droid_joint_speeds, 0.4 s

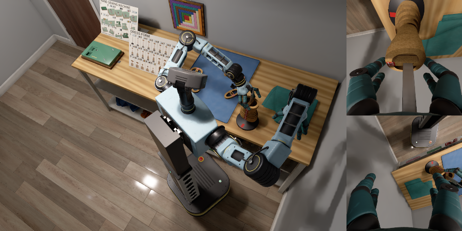R joints 15 134 11 108 -40 99 111, 333 -343 491, 0 0 -100, 0 100 0, 112, tips 19 -66 131, 19 66 131, -19 66 131, -19 -66 131. L joints 110 28 -115 111 -77 34 88, 431 -60 247, 12 -57 -81, 98 20 0, 72, tips 19 45 131, 19 -43 131, -19 -51 131, -19 51 131. Torso joints 759. Base. Camera -244 -554 1504, 19 49 -85, 79 -59 -16

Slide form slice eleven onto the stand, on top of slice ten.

[0.00, 0.00, 0.00, 0.00, 0.00, 0.00, 0.00, 0.00, 0.000, 0.000, 0.000, 0.000, 0.000, 0.000, 0.000, 0.000, 0.000, 0.000, 0.000, 0.000, 0.06, 0.27, 0.00, 0.18, 0.05, 0.07, -0.11, 0.33, -0.001, 0.005, 0.000, 0.000, -0.003, -0.001, 0.000, 0.005, 0.000, 0.000, -0.003, 0.000, 0.000, 0.000, 0.000, 0.000]
